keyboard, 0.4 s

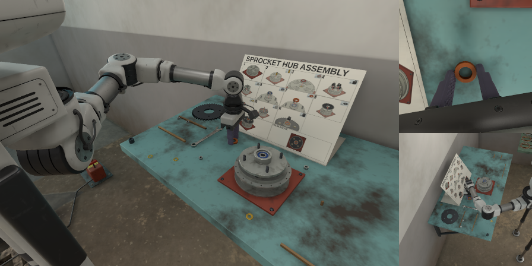R 88 484 681, -1 100 0, -53 0 -85, 35. Base. Camera 500, -5 55 83, 100 9 0

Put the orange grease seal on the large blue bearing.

> d1 r25 s3 x2
